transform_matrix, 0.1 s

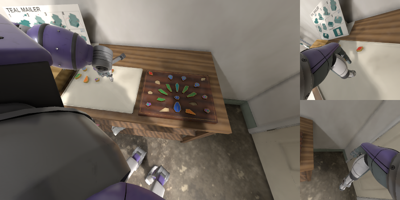R 401 -359 342, 1 0 -100, 99 -17 1, 96, tips 15 -12 123, 21 106 124, 4 106 125, -13 107 122. L 302 461 72, 0 0 -100, -13 -99 0, 15, tips 15 -25 125, 15 -68 126, 7 -43 74, -10 -40 66. Base. Head 37 62. Camera 137 39 517, 38 29 -88, 61 -79 0
right matrix: 0.171 0.985 0.005 0.401 0.985 -0.171 0.001 -0.359 0.002 0.005 -1.000 0.342; gripper: 0.096; thumb: 0.015 -0.012 0.123; index: 0.021 0.106 0.124; middle: 0.004 0.106 0.125; ring: -0.013 0.107 0.122
left matrix: 0.991 -0.133 -0.002 0.302 -0.133 -0.991 -0.003 0.461 -0.001 0.003 -1.000 0.072; gripper: 0.015; thumb: 0.015 -0.025 0.125; index: 0.015 -0.068 0.126; middle: 0.007 -0.043 0.074; ring: -0.010 -0.040 0.066
base: 0.000 0.000 0.000
head: 0.652 1.078

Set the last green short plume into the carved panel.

right matrix: 0.172 0.985 0.005 0.401 0.985 -0.172 0.000 -0.359 0.001 0.005 -1.000 0.342
left matrix: 1.000 -0.020 -0.001 0.282 -0.020 -1.000 -0.003 0.516 -0.001 0.003 -1.000 0.072; middle: 0.006 -0.043 0.074
head: 0.650 1.077
